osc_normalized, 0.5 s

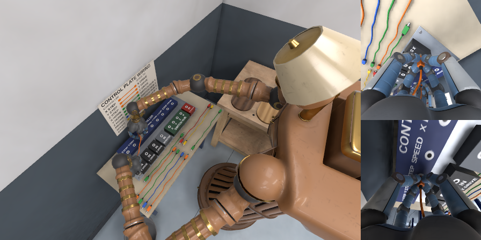R 790 154 80, -4 16 -99, -85 52 12, 9, tips 0 -14 178, 14 1 178, 0 14 178, -15 0 177. L 658 359 130, 12 -17 -98, 22 96 -15, 9, tips 0 15 178, 15 1 178, 0 -14 178, -14 1 178. Base. Camera 230 510 1221, 28 -46 -84, -86 -50 -1

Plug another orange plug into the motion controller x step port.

[0.001, 0.002, -0.075, 0.000, 0.000, 0.000, 1.00, 0.000, 0.000, 0.000, 0.000, 0.000, 0.000, 0.000, 0.000, 0.000, 0.000, 0.000, 0.000, -0.002, -0.002, 0.002, 0.000, 0.000, 0.000, 1.00, 0.000, 0.000, 0.000, 0.000, 0.007, 0.000, 0.000, 0.000, 0.000, 0.000, 0.000, 0.000, 0.000, 0.000, 0.000]
